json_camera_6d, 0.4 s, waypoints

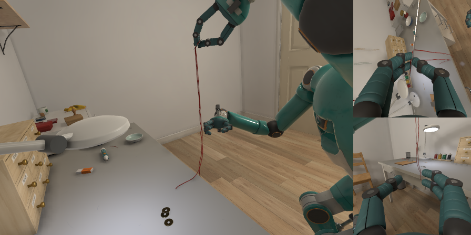R 165 53 809, -30 27 -92, -95 1 31, 40, tips 0 -29 145, 12 28 146, -12 28 146. L 66 -214 546, -65 56 52, 74 63 23, 0, tips 0 7 144, 12 -4 147, -12 -5 146. Camera 395, -13 -94 -30
{"right": {"position": [0.165, 0.053, 0.809], "rotation": [-0.091, -0.962, -0.256, -0.950, 0.007, 0.311], "gripper": 0.040, "thumb": [0.000, -0.029, 0.145], "index": [0.012, 0.028, 0.146], "middle": [-0.012, 0.028, 0.146]}, "left": {"position": [0.066, -0.214, 0.546], "rotation": [0.198, -0.533, 0.823, 0.738, 0.634, 0.232], "gripper": 0.000, "thumb": [0.000, 0.007, 0.144], "index": [0.012, -0.004, 0.147], "middle": [-0.012, -0.005, 0.146]}}

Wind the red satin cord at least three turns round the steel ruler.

{"right": {"position": [0.149, 0.074, 0.801], "rotation": [-0.107, -0.963, -0.247, -0.942, 0.019, 0.336], "gripper": 0.040, "thumb": [0.000, -0.029, 0.145], "index": [0.012, 0.028, 0.146], "middle": [-0.012, 0.028, 0.146]}, "left": {"position": [0.066, -0.214, 0.546], "rotation": [0.198, -0.534, 0.822, 0.738, 0.633, 0.234], "gripper": 0.000, "thumb": [0.000, -0.022, 0.125], "index": [0.012, 0.020, 0.132], "middle": [-0.012, 0.020, 0.132]}}
